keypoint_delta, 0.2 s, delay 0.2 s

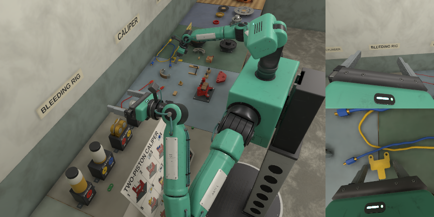R 46 1083 1596, -37 92 10, 25 0 97, 77. L -180 600 644, -90 7 44, 44 22 87, 110. Base. Camera 1099, -4 71 70, 100 6 0

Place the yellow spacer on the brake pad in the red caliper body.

R500501500507500527493500471 L500500500 B500500500
